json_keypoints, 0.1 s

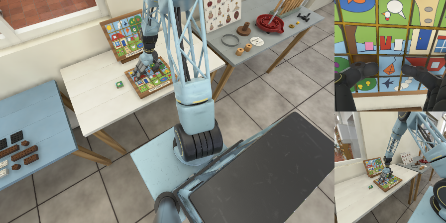R 665 -123 28, 3 9 -100, 3 100 9, 44, tips 0 -35 158, 30 115 165, 0 33 161, -30 111 168. Camera -7 168 803, 38 -25 -89, -55 -83 0
{"arm": {"points": [662.2, -133.9, 147.3, 664.3, -155.0, 24.9, 666.2, -91.0, 30.8], "thumb": [0.0, -35.0, 157.9], "index": [30.3, 114.8, 164.7], "middle": [0.0, 32.6, 160.6], "ring": [-30.3, 110.5, 168.5]}}

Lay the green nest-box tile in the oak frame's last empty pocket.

{"arm": {"points": [662.3, -133.5, 147.6, 664.5, -156.3, 25.0, 666.4, -88.9, 31.2], "thumb": [0.0, -35.8, 158.0], "index": [30.3, 122.9, 158.2], "middle": [0.0, 34.5, 160.5], "ring": [-30.3, 121.0, 160.5]}}
